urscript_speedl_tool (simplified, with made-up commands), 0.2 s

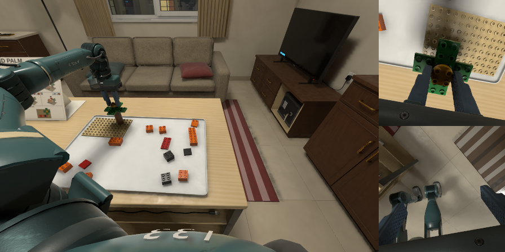R 425 220 83, 0 100 0, 86 0 -51, 110. L -336 367 575, 1 100 -1, -100 1 9, 30. Base. Head 31 41. Camera 493, 0 66 75, 100 0 0

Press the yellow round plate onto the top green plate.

right: speedl(in_tool([0.000, 0.000, 0.000, 0.00, 0.00, 0.00]), a=5)
right: rq_move(0)
left: speedl(in_tool([0.000, 0.000, 0.000, 0.00, 0.00, 0.00]), a=5)
left: rq_move(255)
set_base([0.000, 0.000, 0.00])
set_head([0.00, 0.00])
